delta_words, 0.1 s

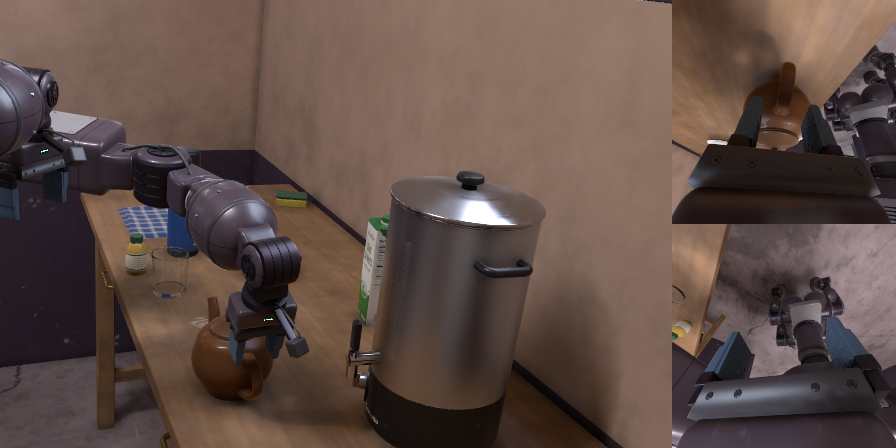R -438 397 1093, 0 100 0, -34 0 -94, 94. L -71 584 1029, -11 96 24, -90 1 -44, 50. Camera 1506, 3 33 94, 99 -10 0

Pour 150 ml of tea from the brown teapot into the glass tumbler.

R right 0 tipaway 0 L down 32
